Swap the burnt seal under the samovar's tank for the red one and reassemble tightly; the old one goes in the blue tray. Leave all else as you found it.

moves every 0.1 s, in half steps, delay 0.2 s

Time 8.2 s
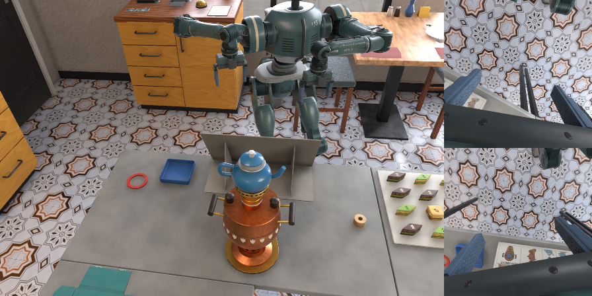C540 R499689587500600500597500522110e448646641 L588706575500600500597500523110e656658605

hold
R500496500 L500496500
R500484500e500484500 L500484500e500484500
R500470500e500468500 L500470500e500468500
R500456500e500456500 L500456500e500456500
R500446500e501454498 L500446500e500452500
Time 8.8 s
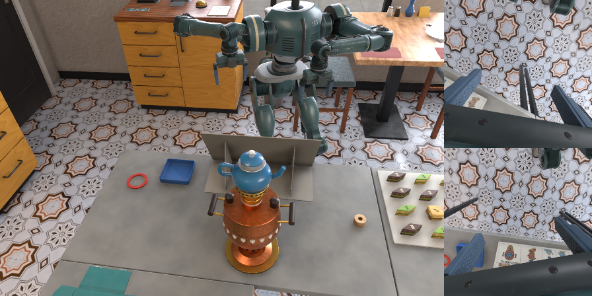C540 R499686587500600500597500522110e448645641 L588704575500600500597499523110e656657605

R500446500e501454498 L500446500e500452500
R500452500e501454498 L500450500e500454500
R500456500e500456500 L500456500e500456500
R500458500e500456500 L500458500e500456500
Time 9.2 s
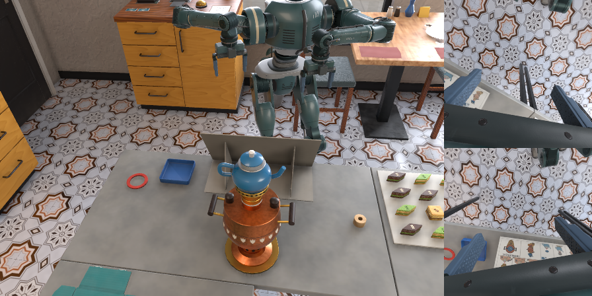C540 R499676587500600499598500522110e448636641 L588693575501600500597499522110e656647605

R500456500e500456500 L500456500e500456500
R500458500e500456500 L500458500e500456500
R500458500e500456500 L500458500e500456500
R500460500e500456500 L500460500e500458500
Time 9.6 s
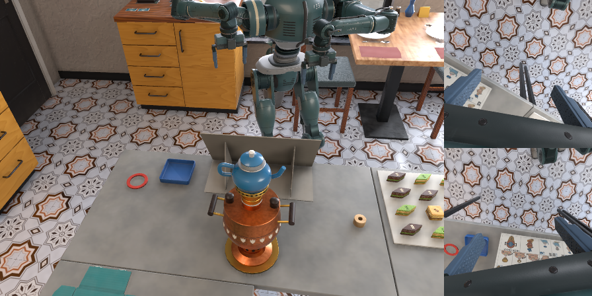C540 R499666587500600499597500522110e448626641 L588684575500600500597499522110e656638605

R500468500e499460502 L500468500e500462500
R500484500e500476500 L500484500
hold
hold
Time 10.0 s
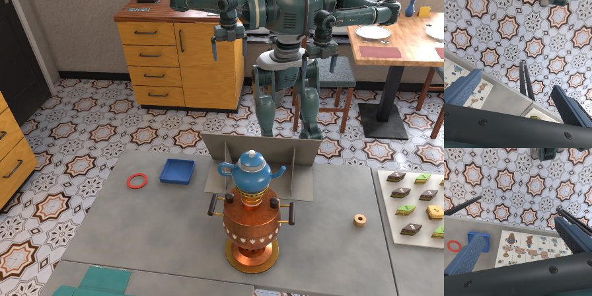C540 R499659587500600500598500522110e448617641 L588677575500600500597500523110e656629605

hold
hold
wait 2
R501500498
R501500496499502497500
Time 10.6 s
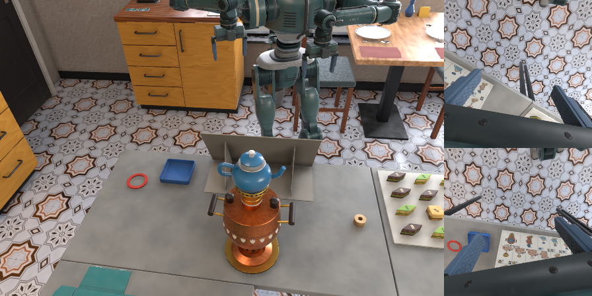C540 R499659587500600500597500522110e448617641 L588677575500600500597499523110e656628605

R500500493499504494500e494514501
R498500492498504492500
R500502490497504491500e496524499
R502504487497504491500e493532495
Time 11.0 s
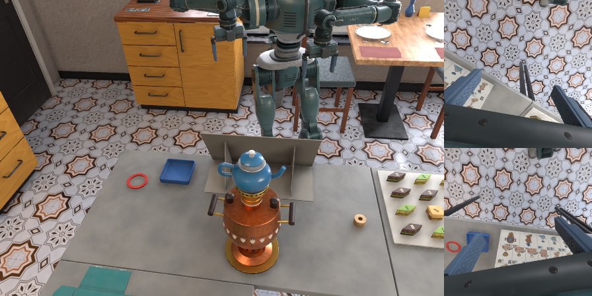C540 R499659586503600499598498520110e448618641 L588677575500600500597500523110e656628605

R502504482498504489500e495530494
R505504479496506488500e497530491
R509504477496506488500e496534488
R513502475496504485500e499538480
